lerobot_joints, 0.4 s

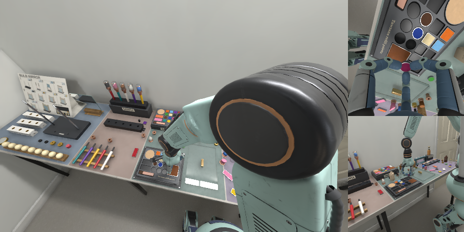R joints -44 25 125 -12 26 56, 268 277 68, 0 -1 -100, 100 -2 0, 20, tips 0 -19 132, 15 9 132, -15 9 132. Torso joints 284. Base. Camera 49 224 713, 65 12 -75, 18 -98 0
{"j1.pos": -44.1, "j2.pos": 24.9, "j3.pos": 124.5, "j4.pos": -12.4, "j5.pos": 26.1, "j6.pos": 56.3, "grip.pos": 14, "thumb_x.pos": 0.0, "thumb_y.pos": -18.5, "thumb_z.pos": 132.2, "index_x.pos": 15.2, "index_y.pos": 8.9, "index_z.pos": 131.8, "middle_x.pos": -15.5, "middle_y.pos": 9.2, "middle_z.pos": 132.1, "t1.pos": 284.5, "forward.pos": 0.0, "left.pos": 0.0, "turn_left.pos": 0.0}

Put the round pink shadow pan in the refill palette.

{"j1.pos": -47.5, "j2.pos": 31.8, "j3.pos": 120.4, "j4.pos": -13.5, "j5.pos": 23.4, "j6.pos": 60.2, "grip.pos": 4, "thumb_x.pos": 0.0, "thumb_y.pos": -15.6, "thumb_z.pos": 130.4, "index_x.pos": 11.2, "index_y.pos": 6.9, "index_z.pos": 129.6, "middle_x.pos": -12.5, "middle_y.pos": 7.2, "middle_z.pos": 131.1, "t1.pos": 284.4, "forward.pos": -0.2, "left.pos": -0.1, "turn_left.pos": 0.0}
